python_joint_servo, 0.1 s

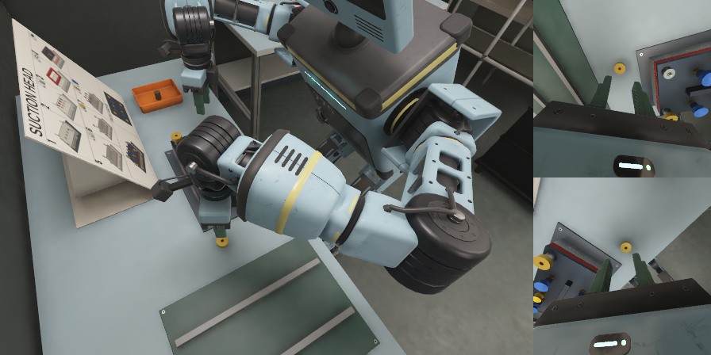R joints 134 44 -83 118 -76 99 -65, 437 -175 88, 0 -1 -100, -62 -78 0, 37. L joints 140 35 -95 94 104 -94 31, 542 173 86, 0 1 -100, -47 -88 0, 37. Torso joints 305. Base. Camera 627 440 589, -34 -50 -79, -86 50 6
right.servo_j([2.343, 0.764, -1.443, 2.066, -1.333, 1.734, -1.138])
right.gripper.move(0.037)
left.servo_j([2.448, 0.611, -1.663, 1.641, 1.811, -1.636, 0.538])
left.gripper.move(0.037)
torso.move(0.305)
base.move(0.000, 0.000, 0.000)

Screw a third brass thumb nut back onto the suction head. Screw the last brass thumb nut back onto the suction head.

right.servo_j([2.288, 0.789, -1.451, 2.110, -1.380, 1.712, -1.494])
left.servo_j([2.415, 0.618, -1.694, 1.641, 1.782, -1.591, 0.803])
